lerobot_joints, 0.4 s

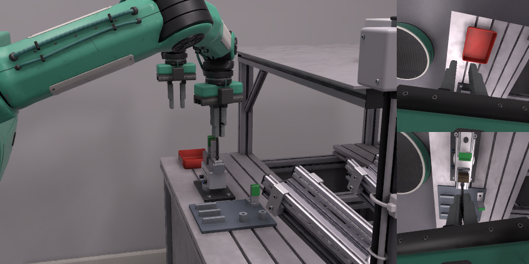R joints 111 3 -112 76 -64 76 143, 616 70 173, -1 0 -100, 98 21 -1, 5. L joints 87 61 -75 101 91 -102 128, 575 370 189, 0 -1 -100, 100 -4 0, 22. Torso joints 555. Base. Camera 289 -1053 473, 23 94 -25, 97 -24 -1
{"right_j1.pos": 111.0, "right_j2.pos": 3.3, "right_j3.pos": -111.8, "right_j4.pos": 76.0, "right_j5.pos": -63.7, "right_j6.pos": 76.4, "right_j7.pos": 143.3, "right_grip.pos": 4, "left_j1.pos": 87.4, "left_j2.pos": 60.7, "left_j3.pos": -75.3, "left_j4.pos": 101.4, "left_j5.pos": 91.2, "left_j6.pos": -101.8, "left_j7.pos": 128.2, "left_grip.pos": 20, "t1.pos": 554.8, "forward.pos": 0.0, "left.pos": 0.0, "turn_left.pos": 0.0}

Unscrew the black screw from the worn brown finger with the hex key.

{"right_j1.pos": 108.0, "right_j2.pos": 3.9, "right_j3.pos": -107.7, "right_j4.pos": 75.2, "right_j5.pos": -67.9, "right_j6.pos": 79.3, "right_j7.pos": 107.5, "right_grip.pos": 0, "left_j1.pos": 87.4, "left_j2.pos": 60.7, "left_j3.pos": -75.3, "left_j4.pos": 101.3, "left_j5.pos": 91.2, "left_j6.pos": -101.8, "left_j7.pos": 128.1, "left_grip.pos": 20, "t1.pos": 554.6, "forward.pos": 0.0, "left.pos": 0.0, "turn_left.pos": 0.0}
